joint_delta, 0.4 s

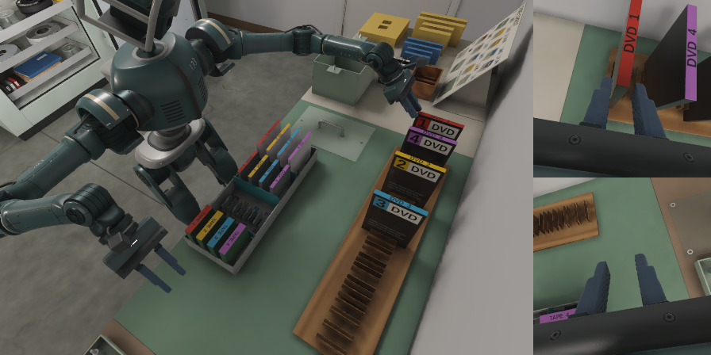R joints 89 88 -68 115 -102 69 29, 483 -419 293, 71 0 -71, 0 -100 0, 30. L joints 78 49 -64 66 -117 58 17, 703 402 204, 71 1 -70, 2 -100 0, 24. Torso joints 408. Base. Camera 795 -466 892, -39 47 -79, 82 57 -7

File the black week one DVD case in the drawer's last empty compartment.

L493441497394504454453500 B500500500
